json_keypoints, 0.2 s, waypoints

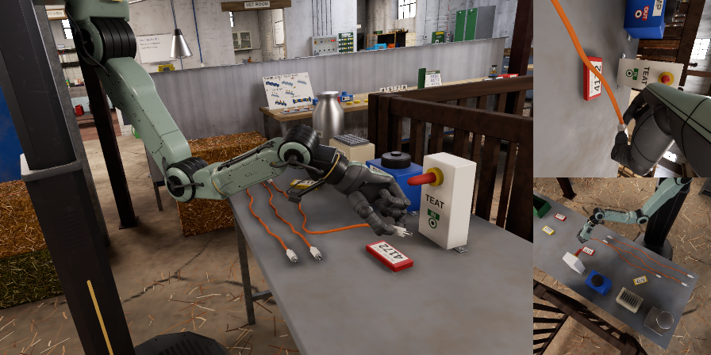R 407 -647 120, -1 -80 -61, 98 12 -17, 4, tips 22 39 128, 24 70 131, 8 54 75, -14 52 66. Base. Camera -130 -1015 482, 51 79 -34, 82 -57 -9
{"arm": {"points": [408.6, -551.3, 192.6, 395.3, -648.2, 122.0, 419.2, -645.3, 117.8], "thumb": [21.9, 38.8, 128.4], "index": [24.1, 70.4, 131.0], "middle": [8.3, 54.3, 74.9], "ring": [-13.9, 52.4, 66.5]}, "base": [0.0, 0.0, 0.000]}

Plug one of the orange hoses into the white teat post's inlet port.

{"arm": {"points": [421.0, -538.1, 221.8, 419.4, -635.7, 151.3, 438.2, -630.5, 146.5], "thumb": [24.0, 54.2, 120.9], "index": [27.1, 55.8, 122.5], "middle": [8.3, 54.3, 75.5], "ring": [-13.9, 51.4, 67.5]}}
